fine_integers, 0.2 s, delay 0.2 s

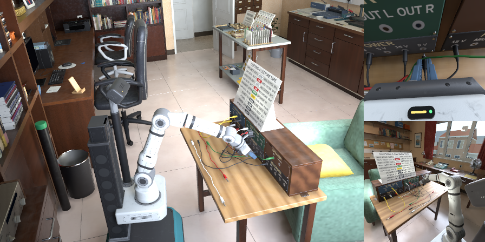R 694 -58 800, 64 11 -76, 16 -99 0, 10. Camera 257 -1567 1862, 3 88 -47, 100 -7 -7
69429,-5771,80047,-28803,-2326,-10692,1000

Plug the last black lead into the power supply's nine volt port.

70435,-5530,79970,-28797,-2536,-10639,15
